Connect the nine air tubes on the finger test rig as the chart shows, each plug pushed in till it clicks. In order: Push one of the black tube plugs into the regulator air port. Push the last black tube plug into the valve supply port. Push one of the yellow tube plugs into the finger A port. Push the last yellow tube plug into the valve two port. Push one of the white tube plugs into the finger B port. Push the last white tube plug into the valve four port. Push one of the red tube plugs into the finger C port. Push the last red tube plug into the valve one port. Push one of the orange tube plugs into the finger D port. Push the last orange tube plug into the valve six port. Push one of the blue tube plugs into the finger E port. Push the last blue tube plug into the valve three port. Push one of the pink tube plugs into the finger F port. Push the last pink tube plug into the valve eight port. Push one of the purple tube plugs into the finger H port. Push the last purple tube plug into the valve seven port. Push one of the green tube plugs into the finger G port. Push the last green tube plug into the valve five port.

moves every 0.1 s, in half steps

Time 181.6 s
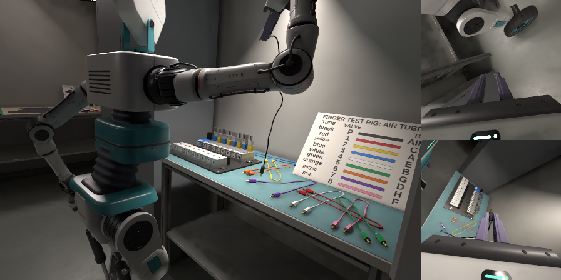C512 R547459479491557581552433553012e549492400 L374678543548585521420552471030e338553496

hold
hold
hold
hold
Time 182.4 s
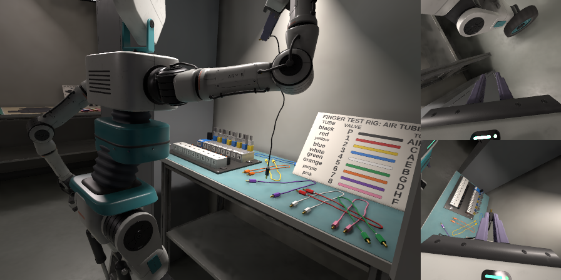C512 R547459479491557581552433553012e549492400 L374678543548585521420552471030e338553496

hold
hold
hold
hold
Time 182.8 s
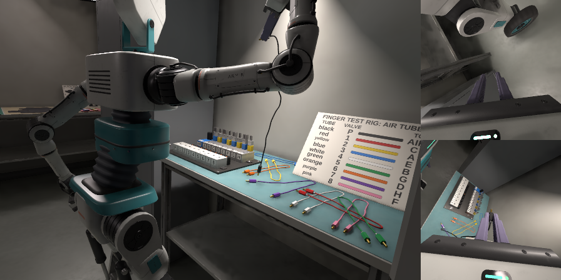C512 R547459479491557581552433553012e549492400 L374678543548585521420552471030e338553496

hold
hold
hold
hold
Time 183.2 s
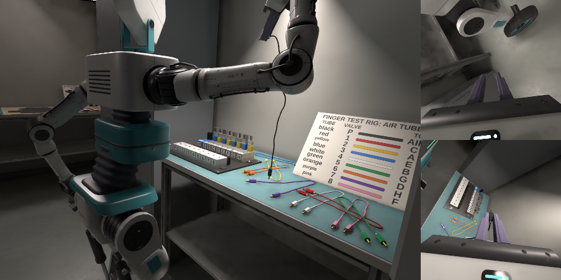C512 R547459479491557581552433553012e549492400 L374678543548585521420552471030e338553496

hold
hold
hold
hold
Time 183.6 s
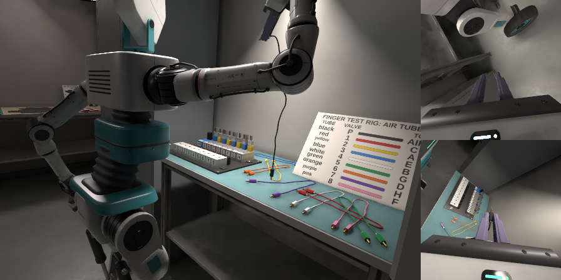C512 R547459479491557581552433553012e549492400 L374678543548585521420552471030e338553496

hold
hold
hold
hold
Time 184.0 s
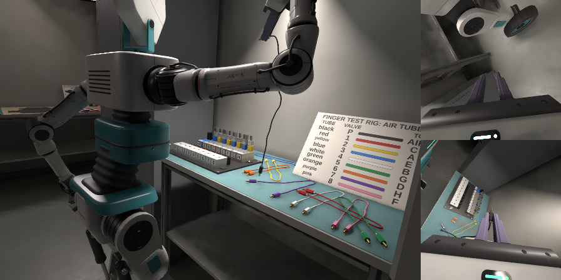C512 R547459479491557581552433553012e549492400 L374678543548585521420552471030e338553496

hold
hold
hold
hold
